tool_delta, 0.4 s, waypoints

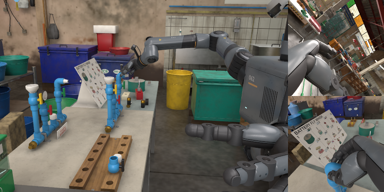R -116 281 1365, -72 69 -3, -4 0 100, 19, tips 17 28 123, 25 63 125, 6 64 125, -14 43 56. L 76 136 242, -99 -7 -11, -11 -1 99, 96, tips 17 13 122, 29 -106 123, 6 -107 125, -18 -107 121. Base. Camera 479, 1 29 96, 100 -2 0

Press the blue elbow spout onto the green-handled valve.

R503501497501498501485t508548473i498473489m500474486r500500500 L501503502500500500500i500500500m500500500
